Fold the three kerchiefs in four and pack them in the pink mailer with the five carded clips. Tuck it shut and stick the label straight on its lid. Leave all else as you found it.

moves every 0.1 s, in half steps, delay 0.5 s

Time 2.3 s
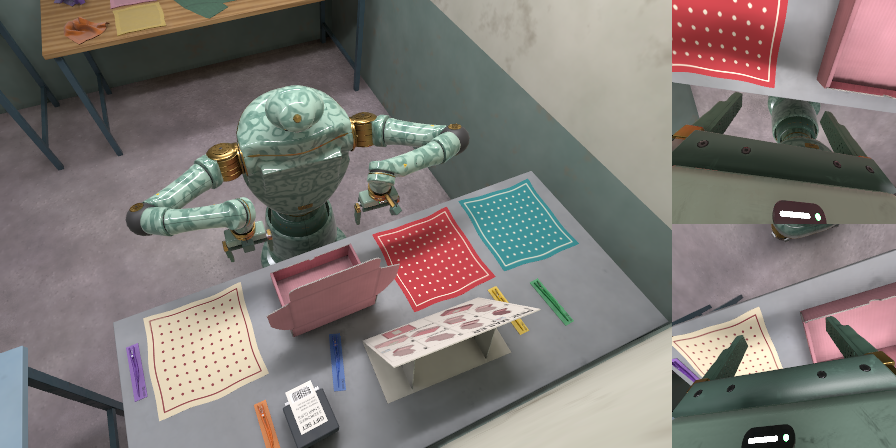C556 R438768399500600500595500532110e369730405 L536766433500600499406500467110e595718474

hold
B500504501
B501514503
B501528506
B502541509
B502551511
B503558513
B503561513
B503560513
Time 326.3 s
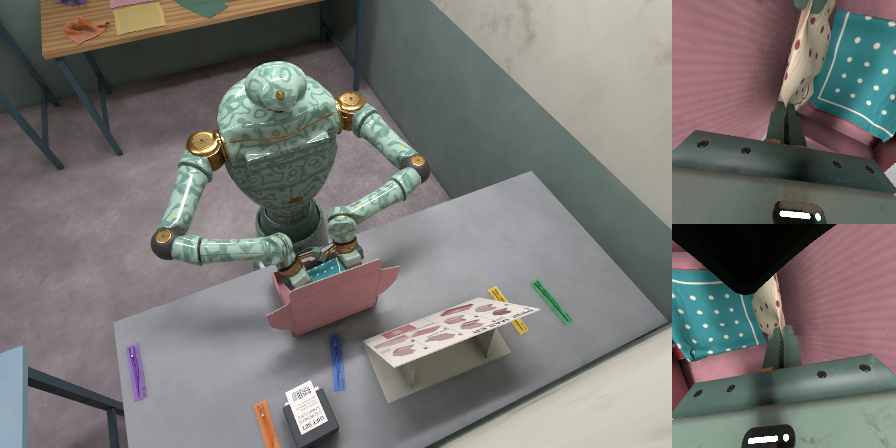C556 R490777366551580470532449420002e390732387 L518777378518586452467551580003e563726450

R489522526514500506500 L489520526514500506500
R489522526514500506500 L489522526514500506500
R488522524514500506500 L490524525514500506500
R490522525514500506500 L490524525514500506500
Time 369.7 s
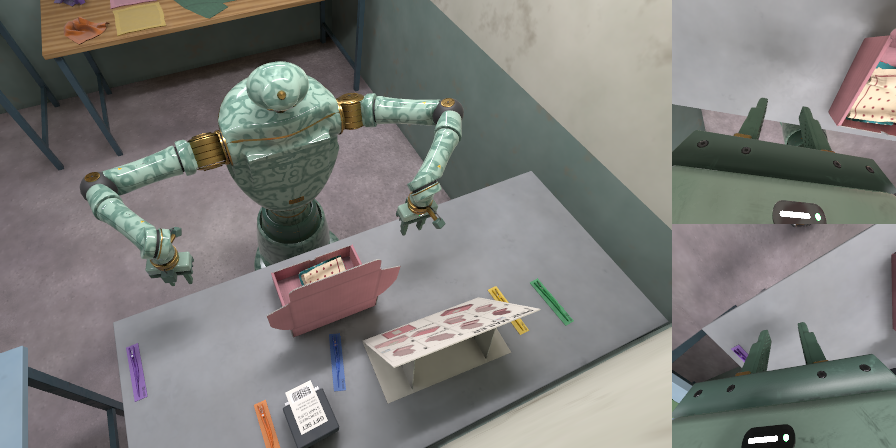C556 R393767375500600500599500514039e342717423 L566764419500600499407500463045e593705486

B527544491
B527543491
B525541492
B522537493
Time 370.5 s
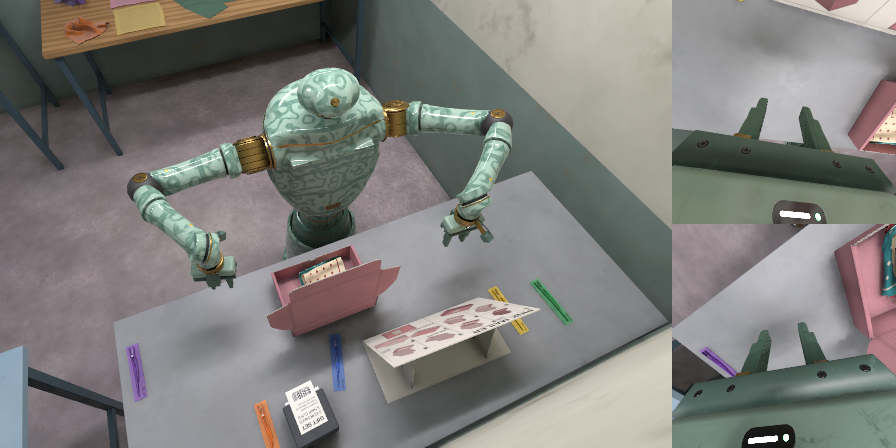C556 R425766371500600500600500509039e377717422 L600764407500600499406500467045e630705473

hold
hold
hold
hold
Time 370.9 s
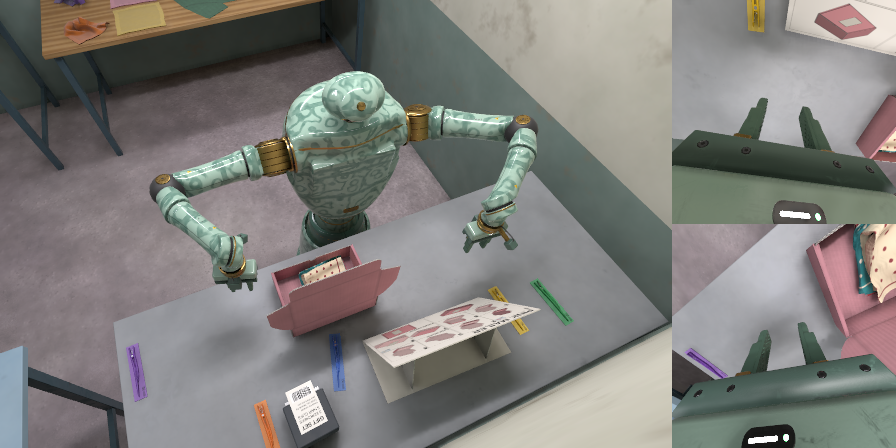C556 R437766370500600500600500508039e387717421 L612764403500600499405500468045e641705470

hold
hold
hold
L517518485492498497500
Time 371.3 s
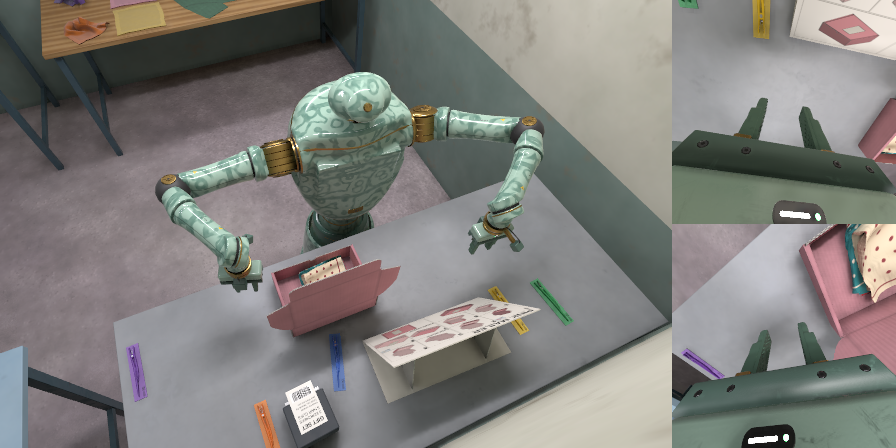C556 R439766370500600500600500508039e390717421 L615764403500600499405500468045e644705469

L535536468484496495500
L545546461480494492500
L547544460479494490500
L545542461478496491500
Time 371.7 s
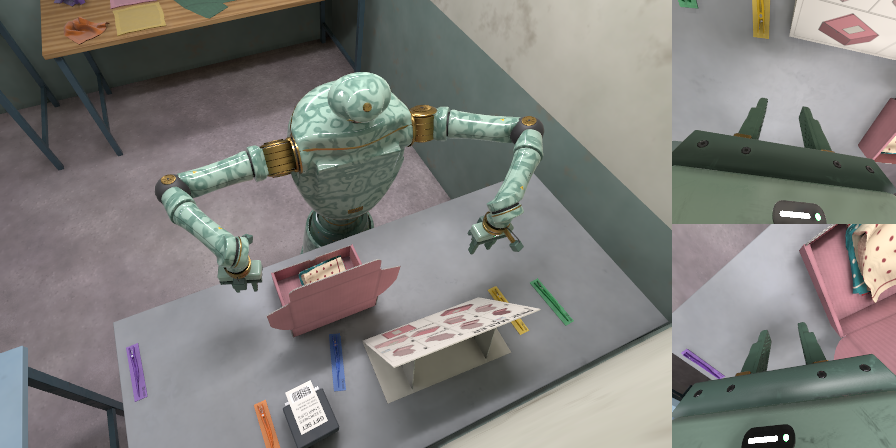C556 R439766369500600500600500508039e390717421 L615764403500600499405500468045e644705469

L545542461478496493500
L547544460478494493500
L547544460478494491500
L545542461479496490500
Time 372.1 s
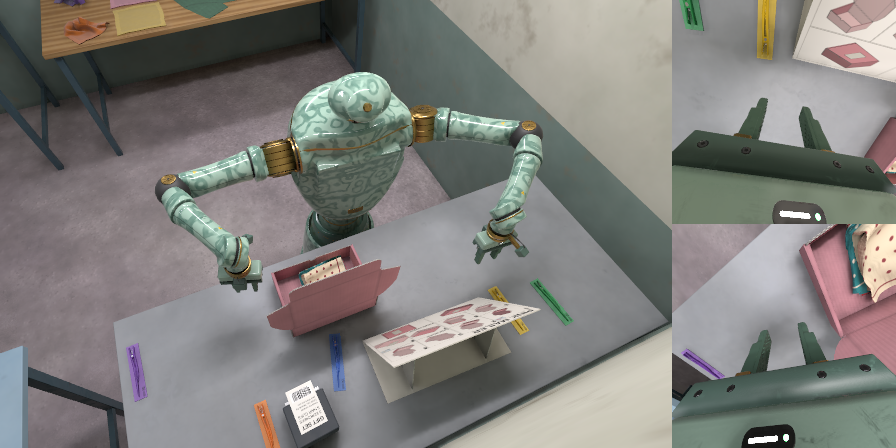C556 R439766369500600500600500508039e390717421 L622771396504599489406500466045e645709469

L545542461479496490500
L545542461478494491500
L542540465478494493500
L527524477
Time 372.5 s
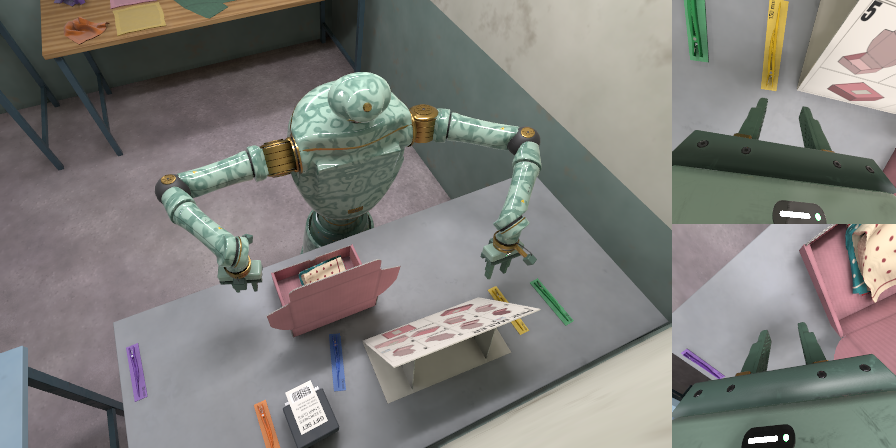C556 R439766369500600500600500508039e390717421 L631780388510596475407500462045e646715470

L511508490494500497500
hold
L501500502
L500504500500500500495
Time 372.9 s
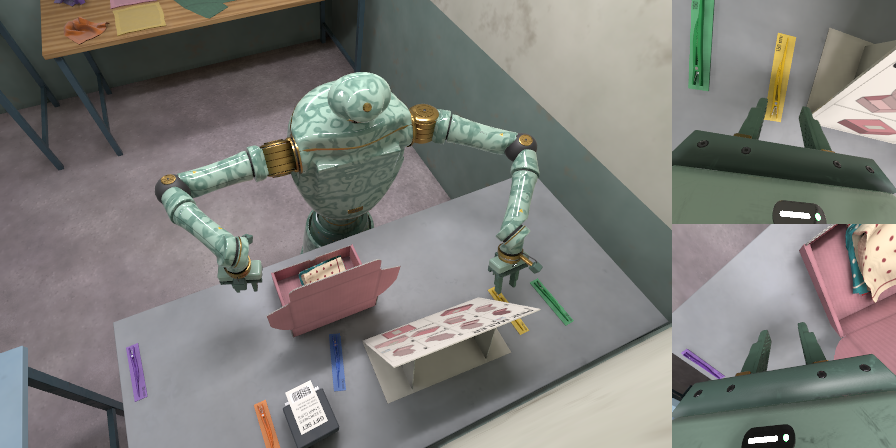C556 R439766369500600500600500508039e390717421 L642790379518590461409500459045e647723469

L505518493
L511530486500498500492
L514538484
L512536485500500500496e491510478
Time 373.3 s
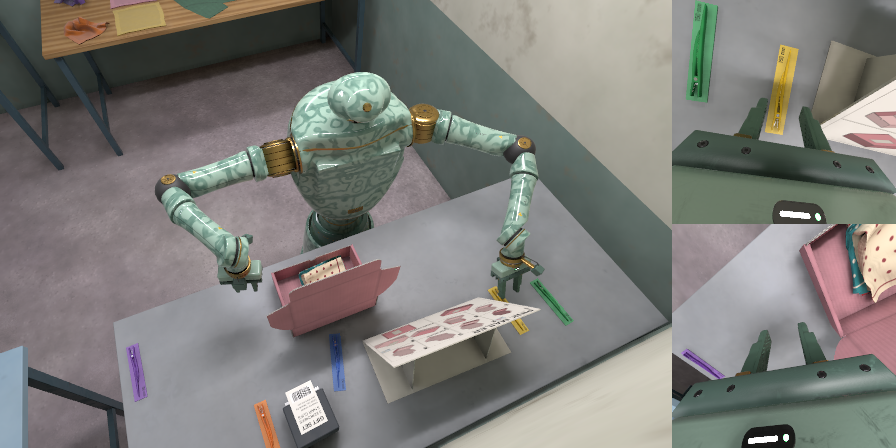C556 R439766369500600500600500508039e390717421 L643791378519589458409500459045e646724469

L510532488500500500500
L506528490
L505528493
L503526494
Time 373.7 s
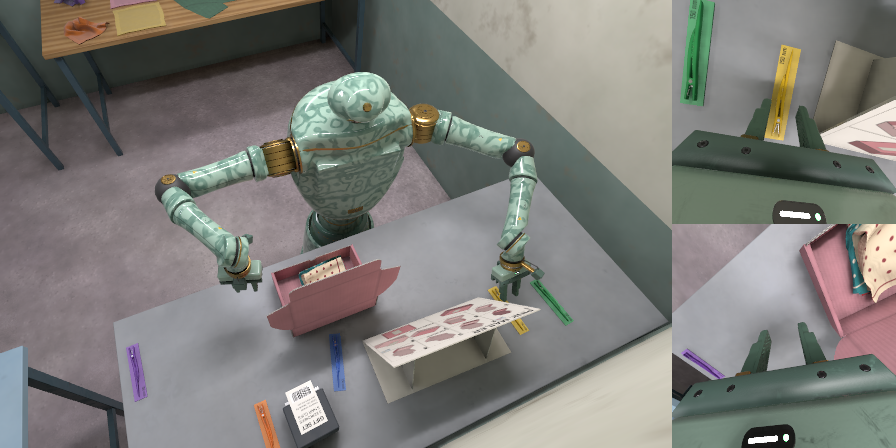C556 R439766369500600500600500508039e390717421 L644795376519589459409500458036e646726468

L502522495
L501518497500500500497
L502512499500500500497
hold
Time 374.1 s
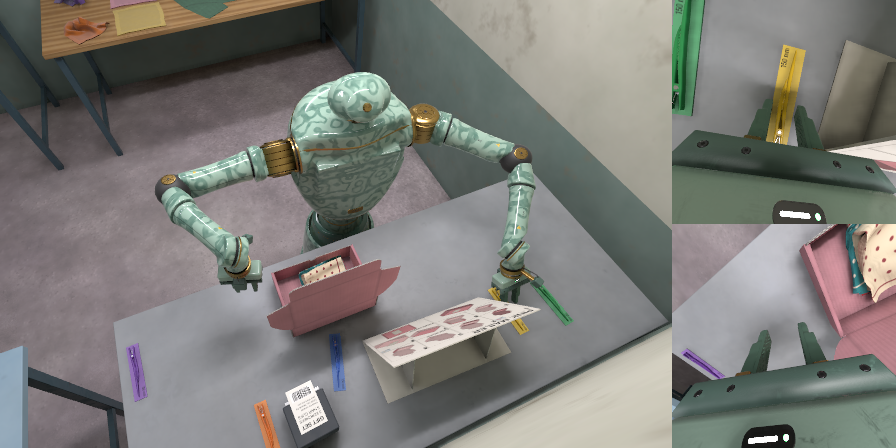C556 R439766369500600500600500508039e390717421 L646803373519589459409500458032e644729463

hold
hold
hold
hold
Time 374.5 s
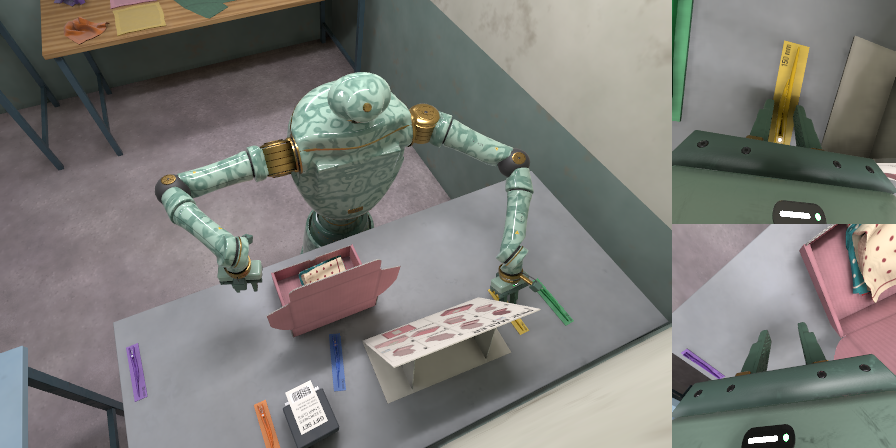C556 R439766370500600500600500508039e390717421 L647807373519589459409500458029e643731462

L500502500500500500497
hold
L500502500501500502497
hold
L500502500500500500497
hold
L501502502500500500497
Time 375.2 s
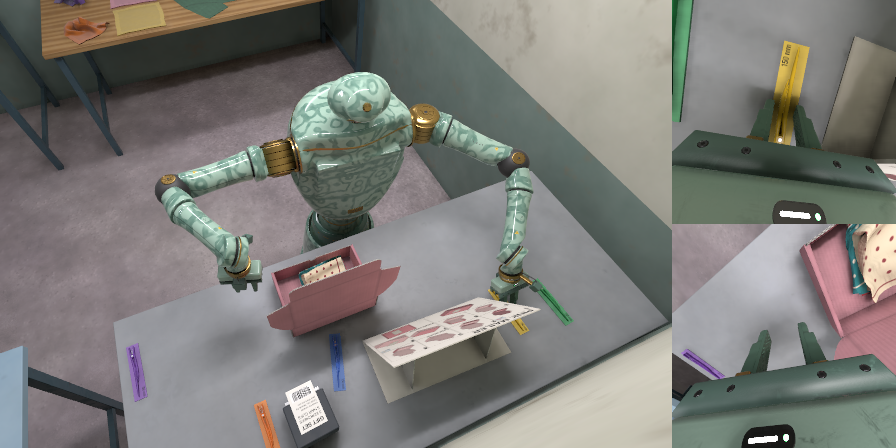C556 R439766370500600500600500508039e390717421 L647807373519589459409500458026e643731462

hold
L501502502500500500497
hold
L500502500500500500497
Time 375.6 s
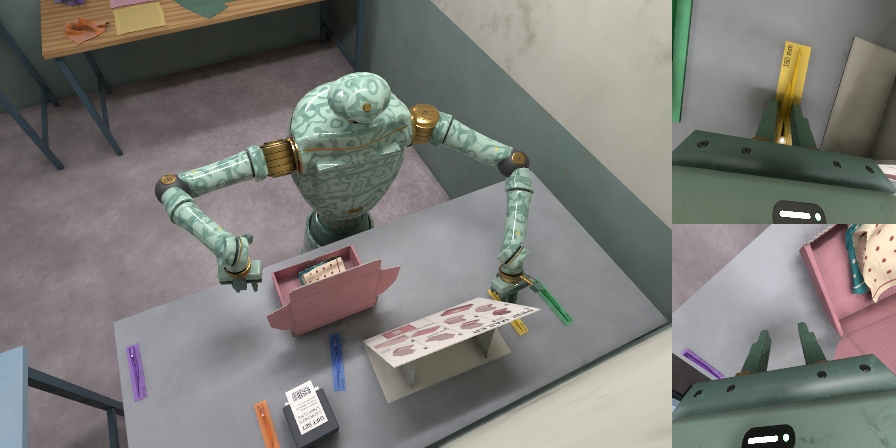C556 R439766370500600500600500508039e390717421 L647807372519589459409500458020e643731462

hold
L500502500500500500497
hold
hold
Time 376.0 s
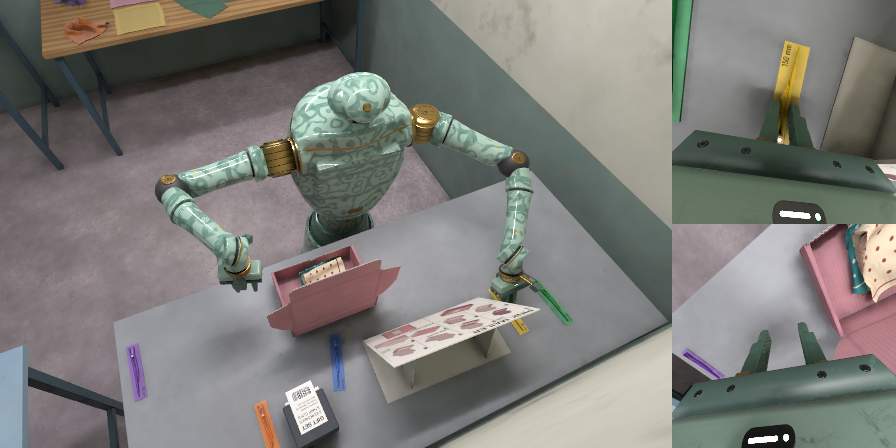C556 R439766370500600500600500508039e390717421 L647807372519589459409500458014e643731462

hold
L499492503
L497482504
L498470505
L496466509
L494462514
L490456521
L487452531
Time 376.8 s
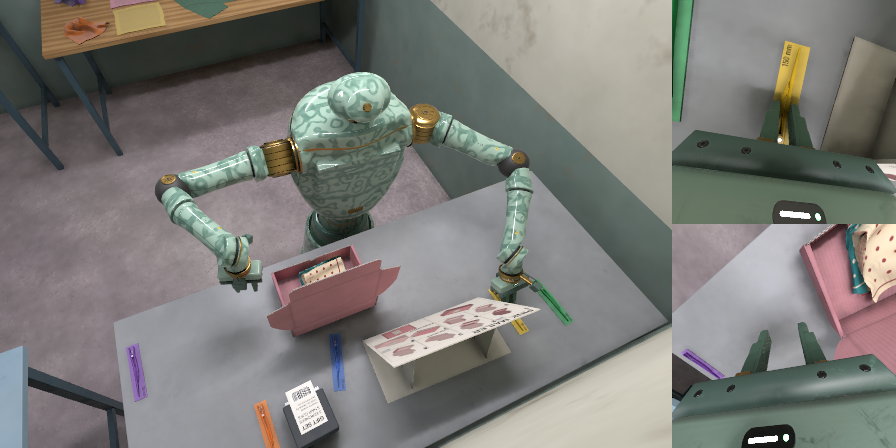C556 R439766369500600500600500508039e390717421 L647806373519589459409500458013e643730462

L482446539
L479442547
L479442547
L485462532
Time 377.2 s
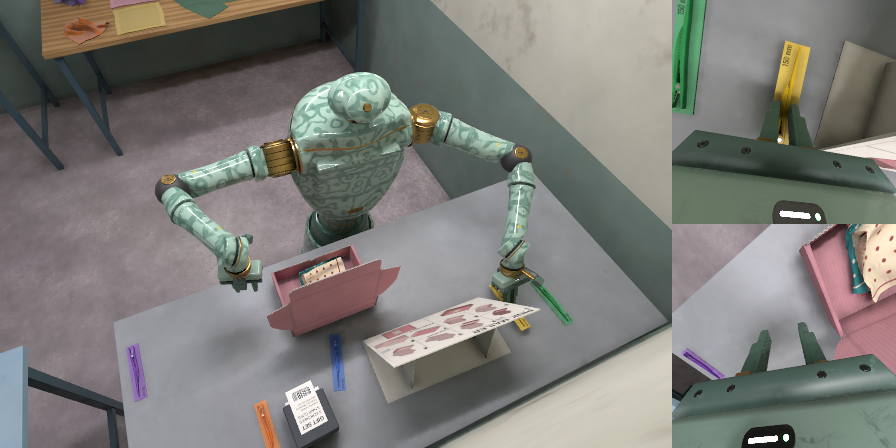C556 R439766369500600500600500508039e390717421 L646799375519589459409500458013e645727466

L493484513
hold
hold
L456490507502514499500e499488498
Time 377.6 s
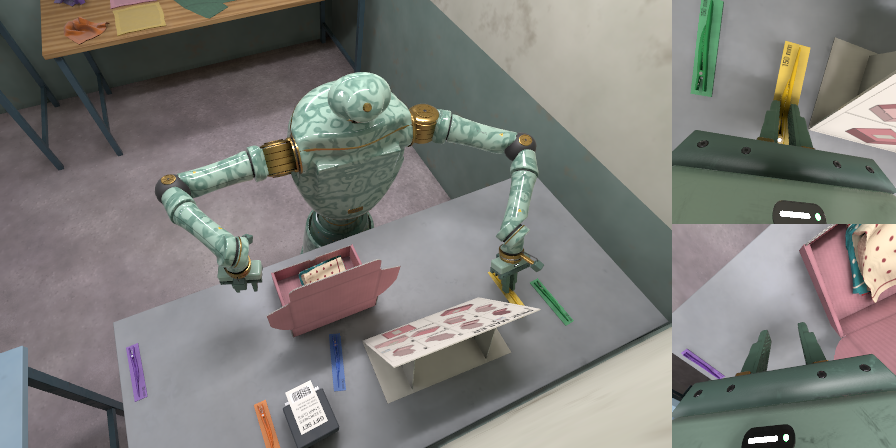C556 R439766369500600500600500508039e390717421 L642787383519589458409500458013e649722476

L413480514504528498500e497482495
L390476518505534497500
L391480520506534499500
L393486519506536499500
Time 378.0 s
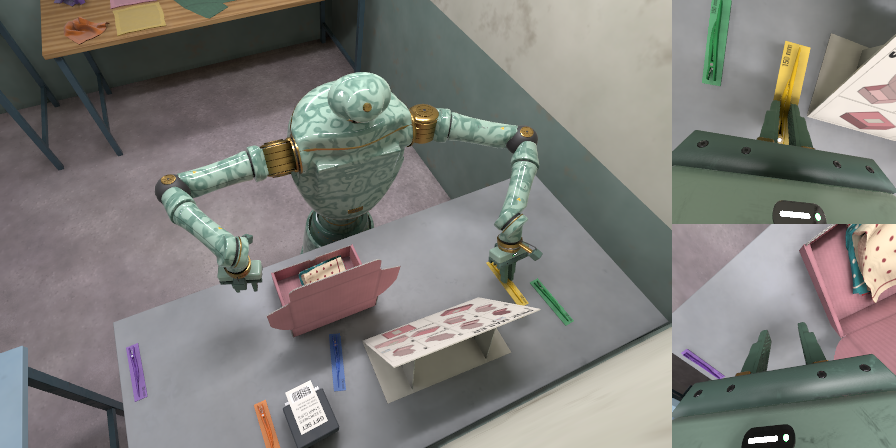C556 R439766369500600500600500508039e390717421 L641784386519589459409500458013e649721477

L395490518504536500500
L392494522503538501500
L392496526501538502500
L393498528499538503500e489492470
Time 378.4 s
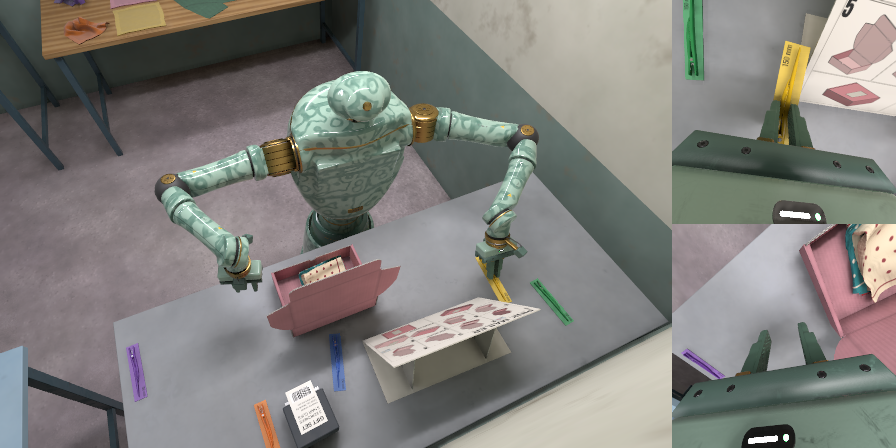C556 R439766370500600500600500508039e390717421 L623780389513590458403502475014e648718475

L394498530499540503500
L394498530499540503500
L394496530499538503500
L395498527499538503500
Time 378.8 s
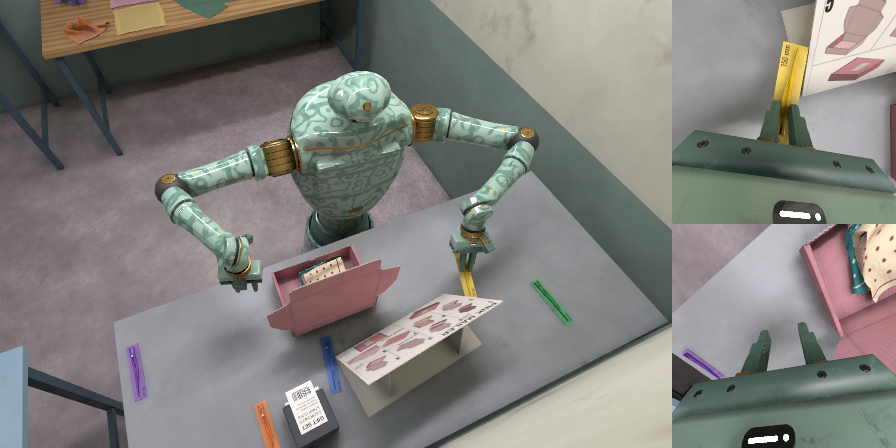C556 R439766369500600500600500508039e390717421 L604778392504591459400503498013e647717471

L398498521499538503500
L400498511499538503500
L402498506499538503500
L402498494499538503500
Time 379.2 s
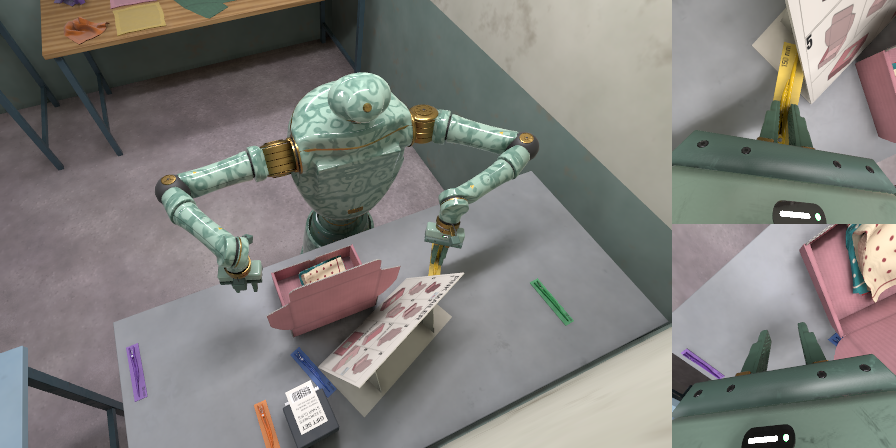C556 R439766369500600500600500508039e390717421 L582778398491591459403502526013e644716463

L401502474499538503500
L398504463497536504500
L396508455500534504497
L394512456502534504500
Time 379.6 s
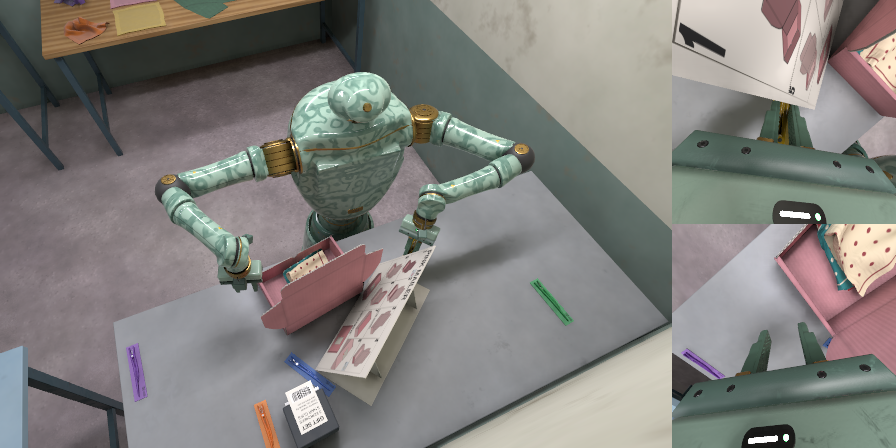C556 R439766370500600500600500508039e390717421 L558778404478591464416501554014e635716449

L397512457502534504500
L405514459501534502500
L418518463503532501500
L433522471503524501500
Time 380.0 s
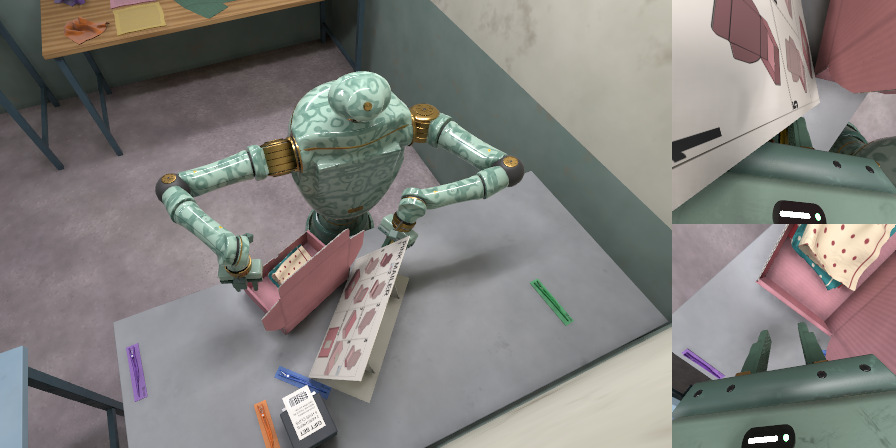C556 R439766370500600500600500508039e390717421 L538777400468590469433501574013e622719435

L450526476504516503500
L465534480
L475544482
L487534484
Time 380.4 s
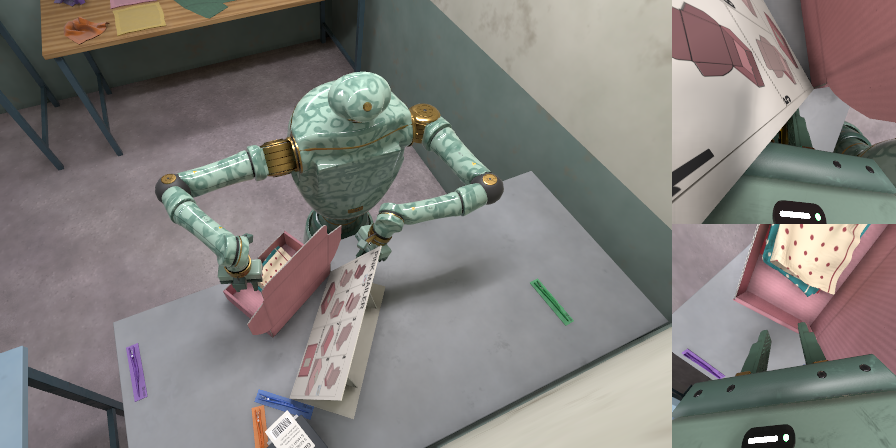C556 R439766370500600500600500508039e390717421 L517779393460589477453501588013e606723425

hold
hold
L503506496
L503504496
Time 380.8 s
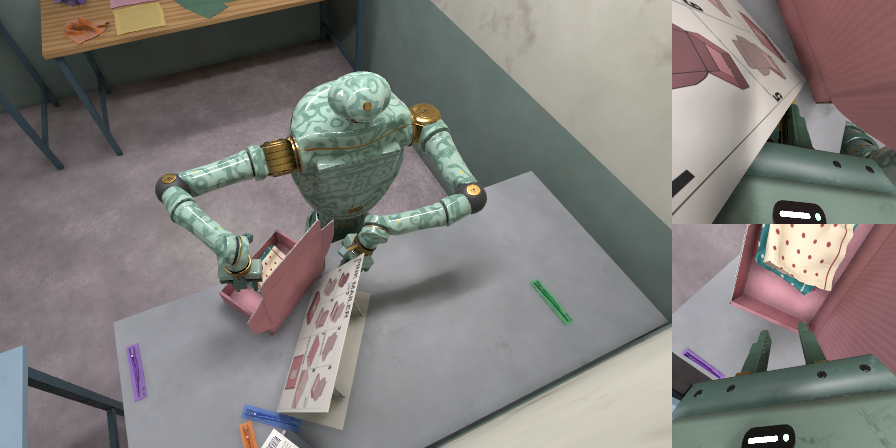C556 R439766370500600500600500508039e390717421 L508783390457588481462501593013e599728423

L508502498
L514498502
L520496503
L521494505
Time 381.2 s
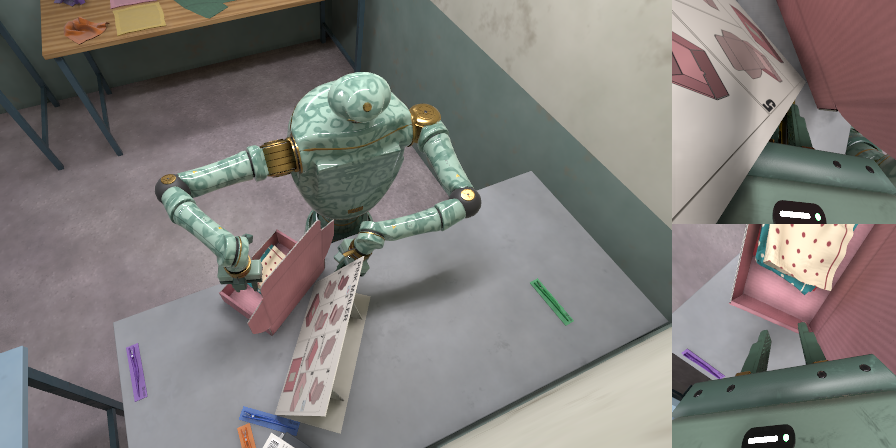C556 R439766370500600500600500508039e390717421 L506787388457588482462501593012e597730422

L520492508
L521492510
L523494510
L524494512
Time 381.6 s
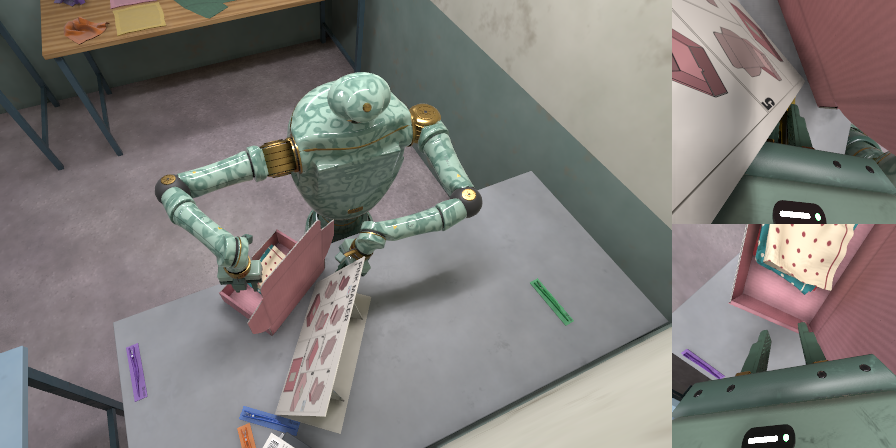C556 R439766369500600500600500508039e390717421 L508787389457589483462500593012e599730423

L527494513
L530496514
L532496517
L532496519
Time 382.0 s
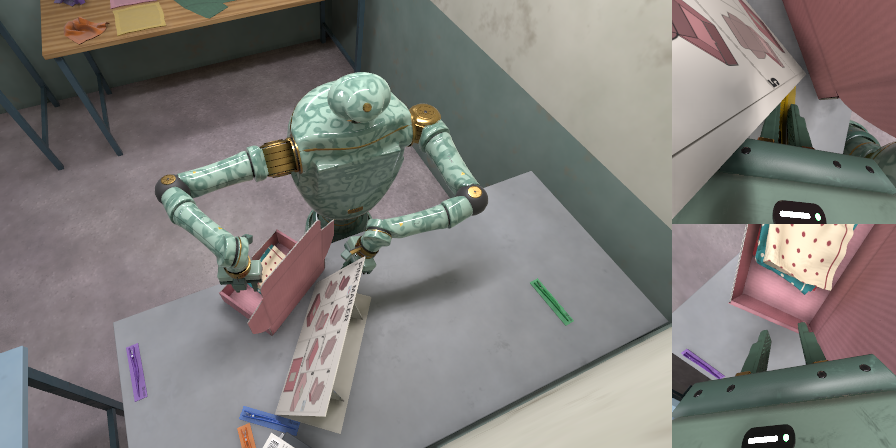C556 R439766369500600500600500508039e390717421 L512785390457589483462500593012e602729424

L534496518
L534496518
L534494518
L534494518
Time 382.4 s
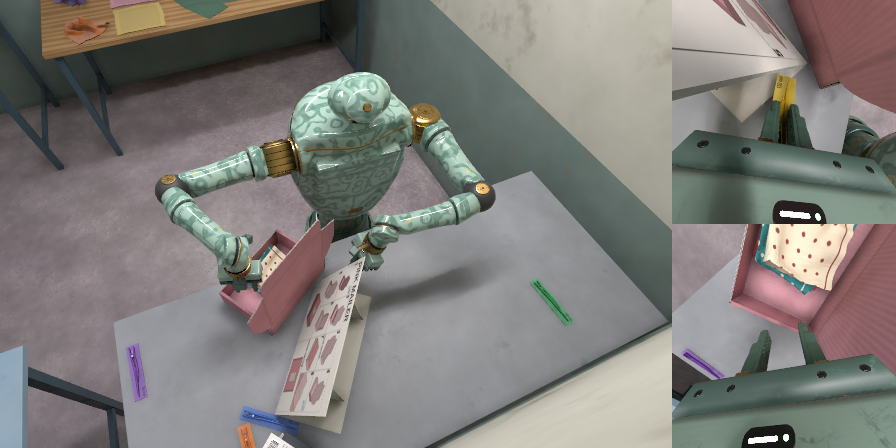C556 R439766369500600500600500508039e390717421 L518784394457589483462500592012e609728427

L536494517
L537494519
L537494519
L540494520
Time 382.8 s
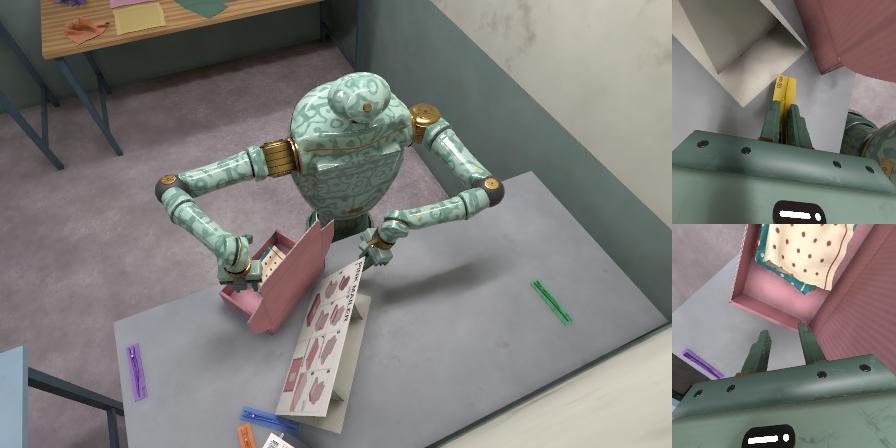C556 R439766369500600500600500508039e390717421 L525783397457589483462500592012e616727431

L540494520
L540494520
L541494522
L540494520
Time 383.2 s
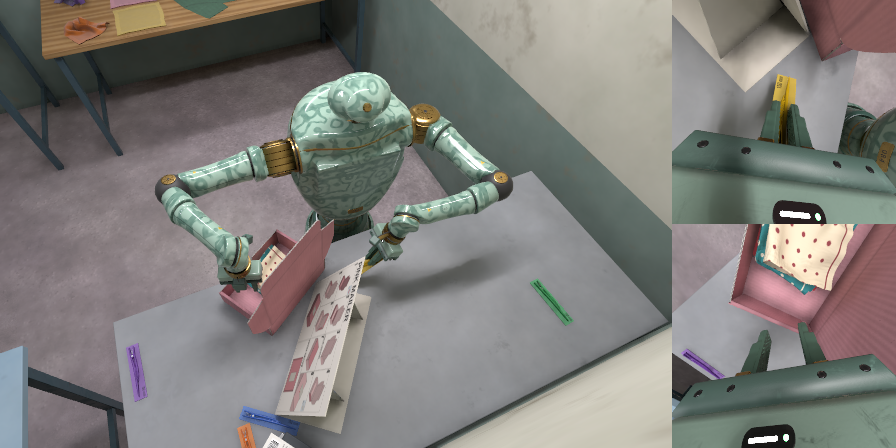C556 R439766369500600500600500508039e390717421 L533782401457589483462500592012e623726437

L525496514
hold
L500500500
hold
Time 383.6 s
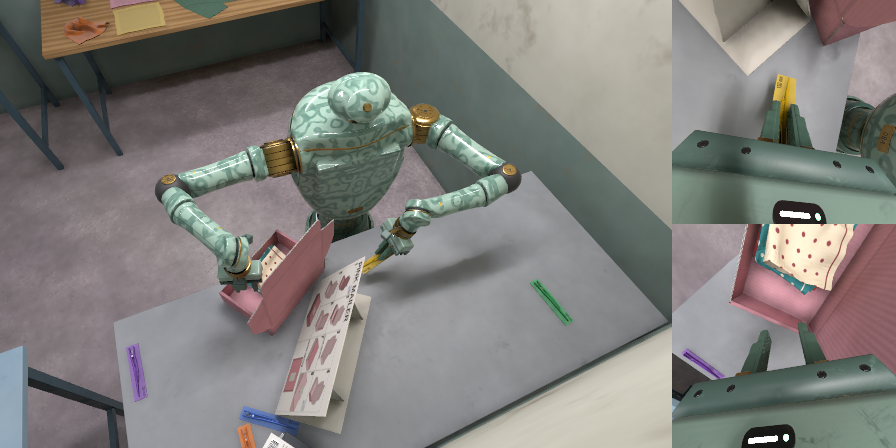C556 R439766369500600500600500508039e390717421 L540781405457589483462500592012e629725442

L505500502
L530502509
L557502518e538496552
L572504521
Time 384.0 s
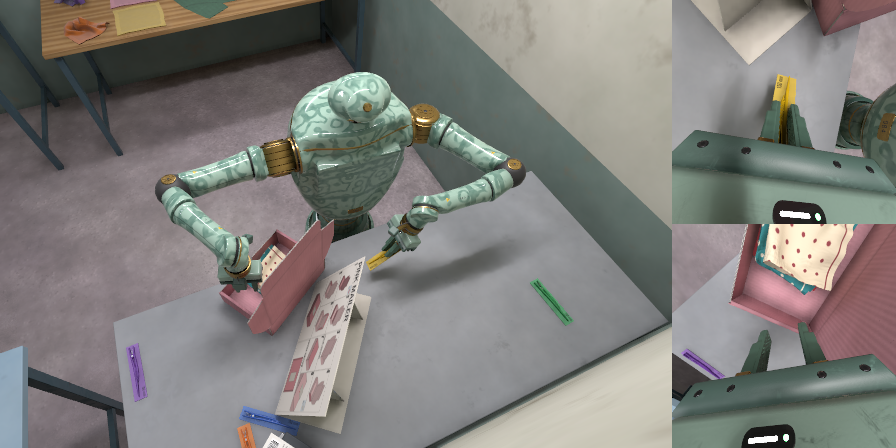C556 R439766369500600500600500508039e390717421 L545780407457589483462499592012e633725447

L572506521
L567510522499500498500
L565510521
L565510521
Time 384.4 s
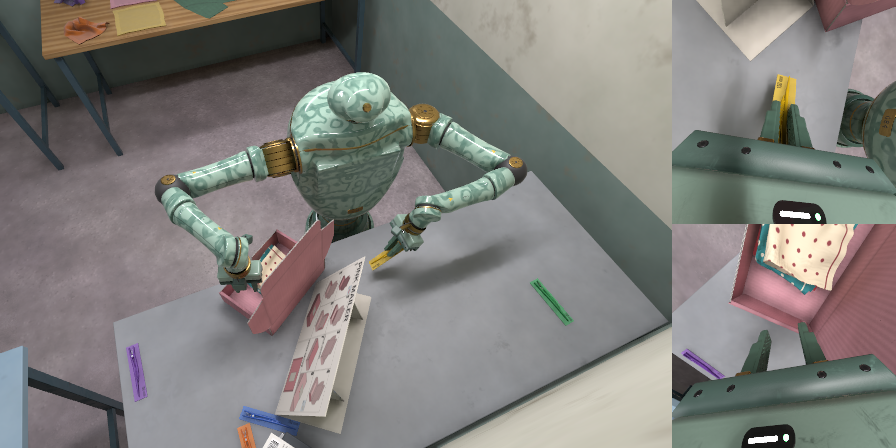C556 R439767369500600500600500508039e390717421 L549780408457589483462499593012e635725449

L564510519
L562514520
L562516520
L562518520
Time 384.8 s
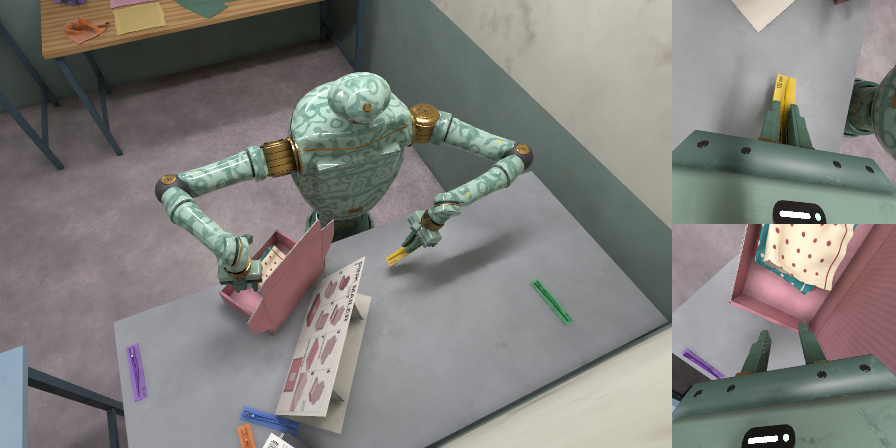C556 R439766369500600500600500508039e390717421 L565782413458589483462500593012e645726467

L560518521
L550520519
L540522513
L527524509
